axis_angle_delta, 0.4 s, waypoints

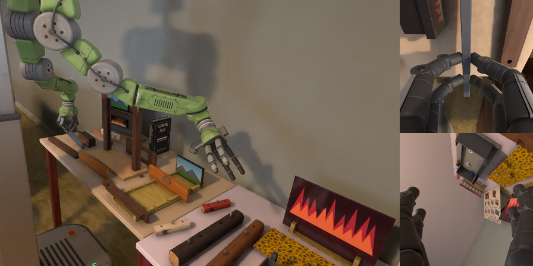R 334 -636 266, -21 -83 -52, 85 11 -52, 126, tips 18 -74 147, 18 74 147, -18 74 147, -18 -74 147. L 288 454 55, 1 18 -98, -100 4 0, 6, tips 18 10 147, 18 -11 146, -18 -10 146, -18 11 146. Base. Camera -253 -1008 627, 71 61 -35, 68 -73 11

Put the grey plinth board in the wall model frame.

right position: 0.0 0.0 0.0
left position: -1.7 0.2 -1.9; rotation: -0.98 -0.10 -0.17 6.0; gripper: 0.0; thumb: 0.0 -1.6 -0.8; index: 0.0 2.4 -1.2; middle: 0.0 2.2 -1.1; ring: 0.0 -2.1 -1.1
base: 0.0 0.0 0.0
